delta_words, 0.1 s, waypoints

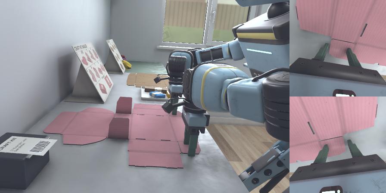R 152 329 986, 1 100 -4, -1 4 100, 61. L 160 329 641, 1 100 4, -2 -4 100, 58. Base. Camera 343, 2 27 96, 100 -6 0

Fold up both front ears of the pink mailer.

R down 1 near 10 tipnear 1 close 1 L down 1 away 9 tipaway 1 B500500500
